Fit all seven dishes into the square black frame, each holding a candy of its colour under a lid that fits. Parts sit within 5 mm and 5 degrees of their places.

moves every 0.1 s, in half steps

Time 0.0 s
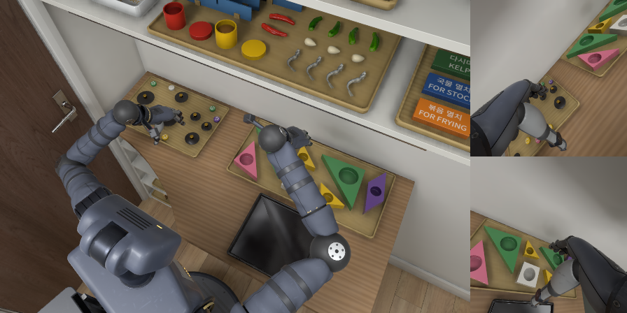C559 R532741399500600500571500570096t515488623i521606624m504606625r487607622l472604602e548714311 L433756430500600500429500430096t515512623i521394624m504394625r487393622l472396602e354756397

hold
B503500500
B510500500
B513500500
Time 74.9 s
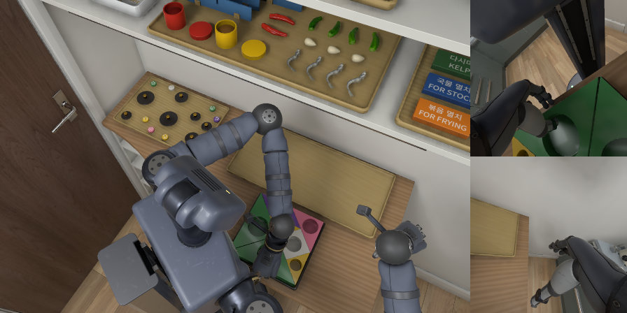C559 R597741324500600500584500554096t515488623i521606624m504606625r487607622l472604602e576720234 L511797323506599509548489587026t515474624i524433625m507433625r490460564l478460557e515713409

Lr500500502
L499486501r500500502
L499464501l501500501
L500446500
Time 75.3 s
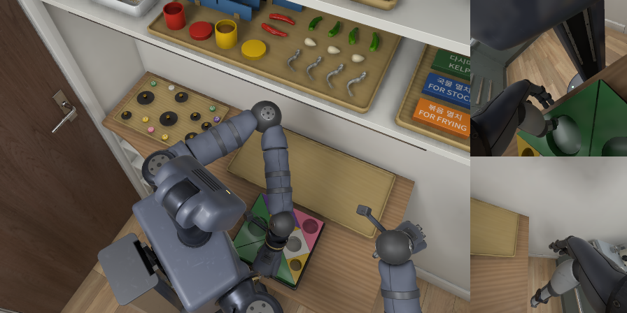C559 R597741324500600500584500554096t515488623i521606624m504606625r487607622l472604602e576720234 L511792323506599509548489587026t515474624i524433625m507433625r490460566l479460559e514711410

L499440499e490464510
L499442499e490464507
L500448500e490470507
L499464501
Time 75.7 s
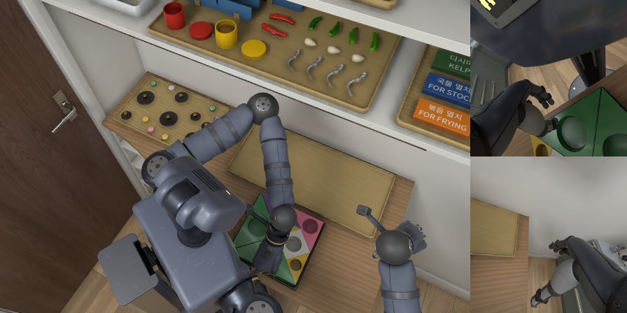C559 R597741324500600500584500554096t515488623i521606624m504606625r487607622l472604602e576721235 L511780323506599509548489587026t515474624i524433625m507433625r490460566l479460559e512704411

hold
L500498500
hold
hold
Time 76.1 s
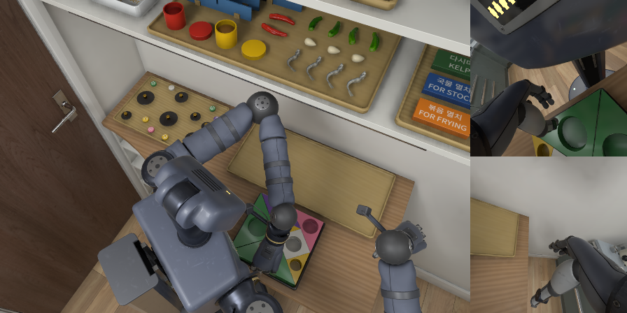C559 R597741324500600500584500554096t515488623i521606624m504606625r487607622l472604602e576721235 L510779323506599509548489587026t515474624i524433625m507433625r490460566l479460559e511703412

B496500500
B483500500
B468500501
B457500503
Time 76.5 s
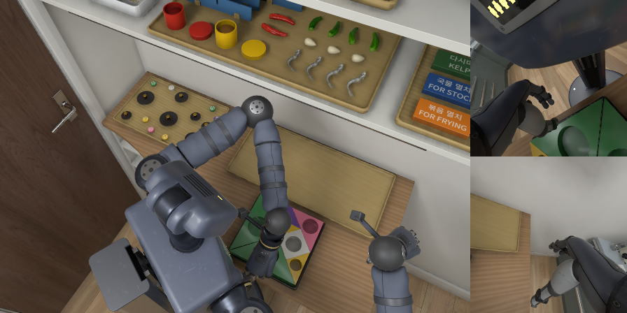C559 R590742319500600500584501554096t515488623i521606624m504606625r487607622l472604602e570721230 L503779318505599509549490587026t515474624i524433625m507433625r490460566l479460559e506703408

B455500503
L496498499 B462500503
B477500502
hold
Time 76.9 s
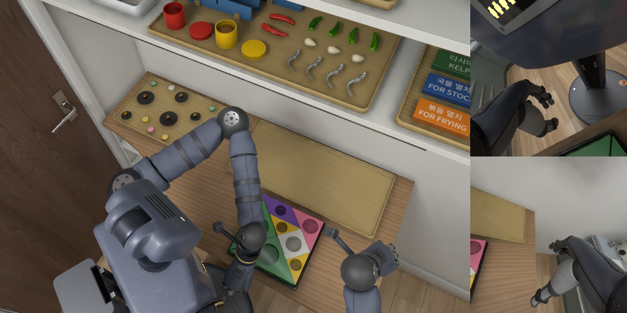C559 R576741312501600500584499555096t515488623i521606624m504606625r487607622l472604602e557721222 L490779310506599509548489587026t515474624i524433625m507433625r490460566l479460559e492703399

hold
hold
hold
hold
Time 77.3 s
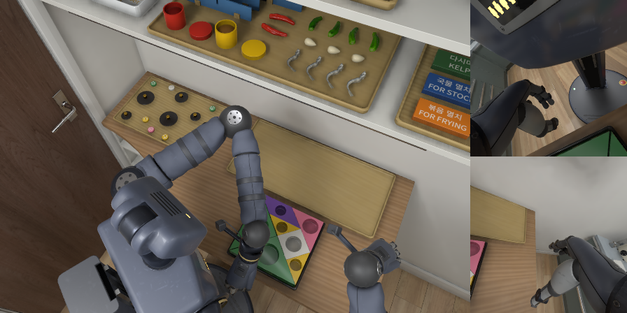C559 R578741313500600500584500555096t515488623i521606624m504606625r487607622l472604602e557721223 L491779311505599509548489587026t515474624i524433625m507433625r490460566l479460559e492703400

hold
hold
hold
hold
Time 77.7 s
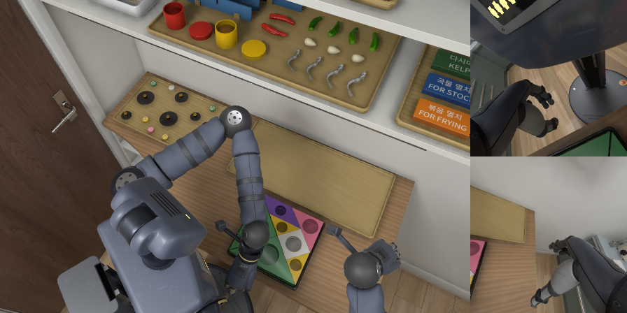C559 R578741312500600500584500554096t515488623i521606624m504606625r487607622l472604602e557721223 L491779311505599509548489587026t515474624i524433625m507433625r490460566l479460559e492703400

hold
Li500498501
Lt500507502i499489503m499506496
Lt500521502i497476502m498520478
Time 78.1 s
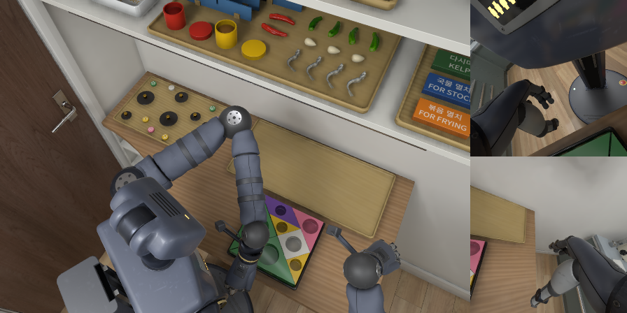C559 R578741312500600500584500554096t515488623i521606624m504606625r487607622l472604602e557721223 L491779311505599509548489587031t515478625i523426627m506437623r490460566l479460559e492703400

Lt500532500i495469499m499523461
Lt500530497i495473496m500515458
Li494484496m501504475
Lm501501490
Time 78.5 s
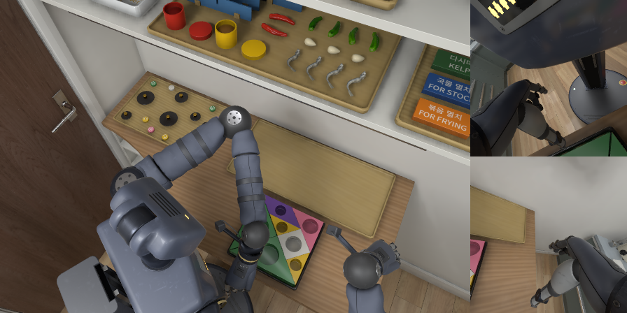C559 R578741312500600500584500554096t515488623i521606624m504606625r487607622l472604602e557721223 L491779311506599509548489587069t515510624i516395624m506457579r490460566l479460559e492703400

Lm501500495
hold
Lm500499497
L496500510500498500500t500490501i500512502
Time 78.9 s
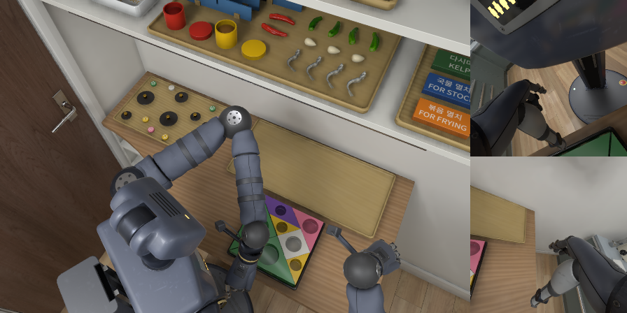C559 R578741312500600500584500554096t515488623i521606624m504606625r487607622l472604602e557721223 L491779311505599509548489587071t515511623i515395624m506456574r490460566l479460559e492703400

L488500537500494500500t500486501i500518499
L478500566499488501500t500487500i500516496
L470498595499482501500t500490496i500512488e422490589
L463500613497480500500t500490489i501511484e393490600
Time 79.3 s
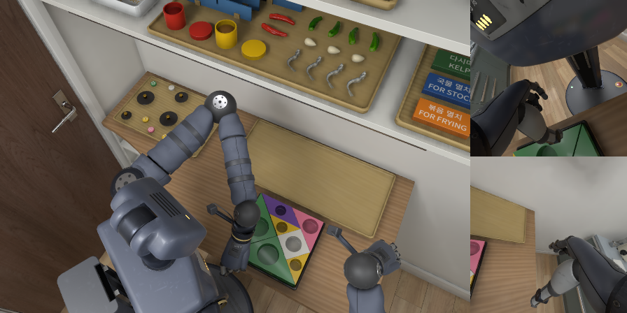C559 R578741312500600500584500554096t515488623i521606624m504606625r487607622l472604602e557721222 L486779327504600509539490592043t515494622i515417617m506456574r490460566l479460559e481702413

L458500620497478500500t501488484i501511488
L454500621499476501500t501491486i502510494
L454502621501476501500t501489492i500503499e333514578
L454504621501476501500t500497497i500503500e323516557
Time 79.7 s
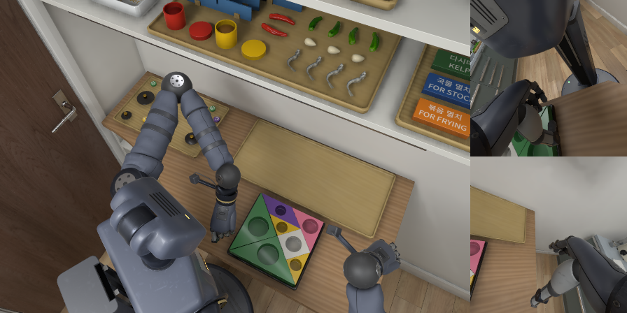C559 R578741312500600500584500554096t515488623i521606624m504606625r487607622l472604602e557721223 L476779353503600508522492597024t516481607i517427608m506456574r490460566l479460559e448704434

L451502621499476501500t500495499e309526534
L451504621499476501500t500500499i501503499e305532513
L448506621499474501500t500501500i500501500
L448506621500474503500t500500499i500502500
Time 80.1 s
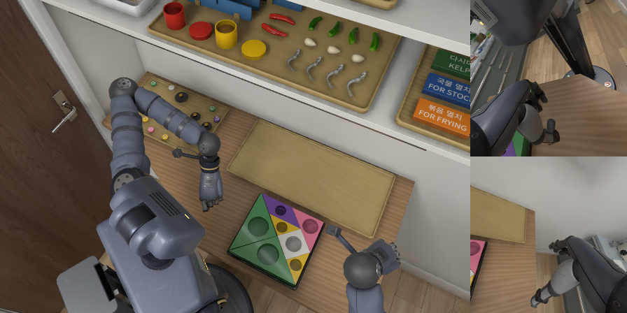C559 R578741312500600500584500554096t515488623i521606624m504606625r487607622l472604602e557721222 L465780380502600505502495600022t516480606i517429607m506456574r490460566l479460559e406712437

L447508620500474503500t501495499i501506498m500500498r500500498l500500499
L446510619500472503500t500498500i500500499m500500501r500500501l500501500
L443510619500472503500t500496500i500502499m500500499r500500499
L439512617499472501500t500500501i499496502m500500501r500500501e417542442
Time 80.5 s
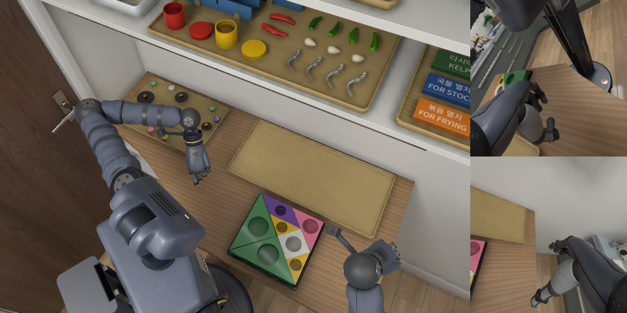C559 R578741312500600500584500554096t515488623i521606624m504606625r487607622l472604602e557721222 L453782405500600504481496598017t516476606i517432606m506456573r490460565l479461559e377722425

L436514617500470500500
L434514616500470500500
L430516614499468501500i500499500
L430518611499468501500e478516474
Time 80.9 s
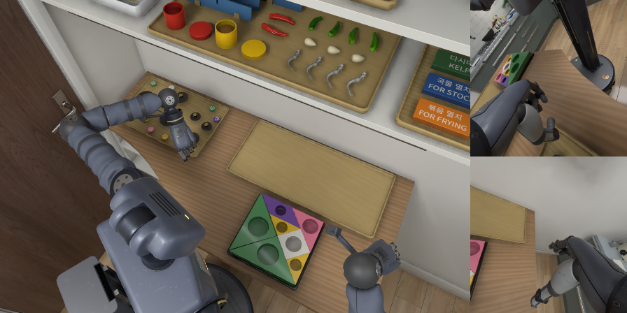C559 R578741312500600500584500554096t515488623i521606624m504606625r487607622l472604602e557721223 L438786429500600502459498591019t517477607i517429608m506456574r490460566l479461559e365728415

L426520610499466501500
L426522604499466501500
L429522593500468500500
L436518577500474500500e500504500
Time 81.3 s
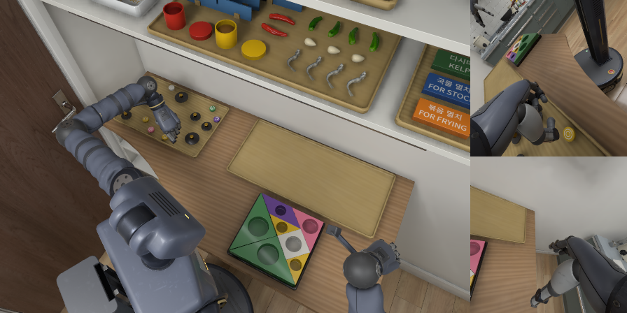C559 R578741312500600500584500554096t515488623i521606624m504606625r487607622l472604602e557720222 L423791449500600500438500578019t517477607i517429608m506456574r490460566l479461559e362730412

L450514558500480500500e503506503
L469508539501486501500
L486504520
hold
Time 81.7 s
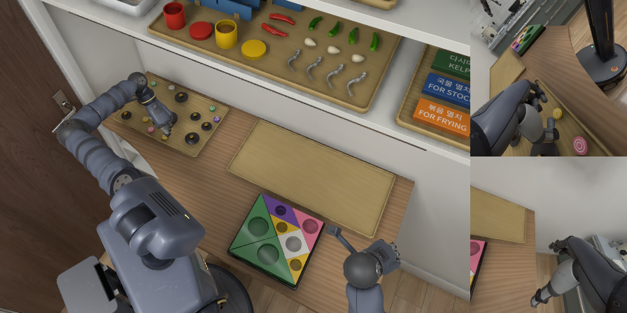C559 R578741312500600500584500554096t515488623i521606624m504606625r487607622l472604602e557721223 L417793456500600500432500573019t517477607i517429608m506456574r490460566l479461559e363731412

hold
L503516500
L506532500
L506538500
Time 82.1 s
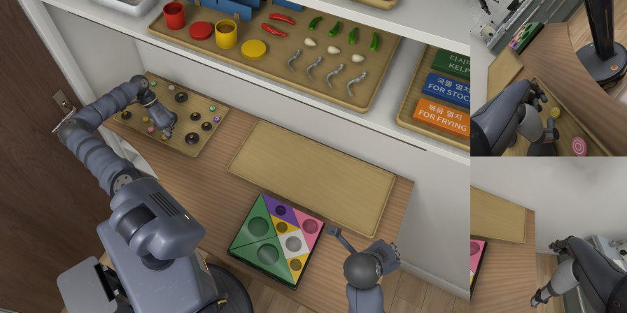C559 R578741312500600500584500554096t515488623i521606624m504606625r487607622l472604602e557721223 L417797456500600500432500573019t517477607i517429608m506456574r490460566l479461559e364730413

L503536500
L501532499
L500526500
L500514500
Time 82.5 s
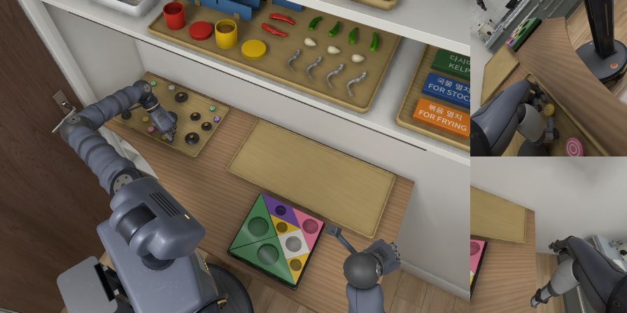C559 R578741312500600500584500554096t515488623i521606624m504606625r487607622l472604602e557721223 L418804456500600500432500573019t517477607i517429608m506456574r490460566l479461559e365730415

hold
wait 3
Lt501495500i501505500
hold
Li501505500
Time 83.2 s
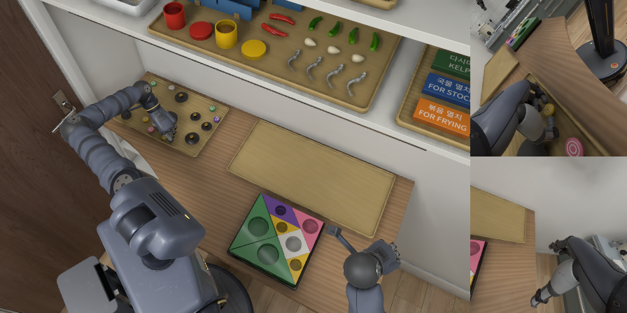C559 R578741312500600500584500554096t515488623i521606624m504606625r487607622l472604602e557721223 L418804456500600500432500573014t517474607i518432608m506456574r490460566l479461559e365730415

Li500505500
Lt500499500i500505500
Lt500502499i500501499
Lt500499498i501502498m500500499r500500499l500499499
